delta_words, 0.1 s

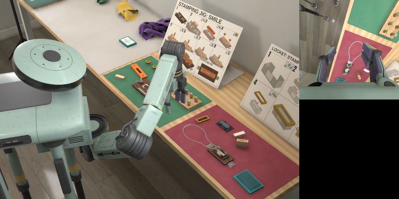R 37 1048 1291, -1 100 0, 59 0 81, 73. Base. Camera 1199, -4 62 78, 100 6 0

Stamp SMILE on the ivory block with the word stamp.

R right 35 down 5 near 13 cw 23 close 40 B500500500
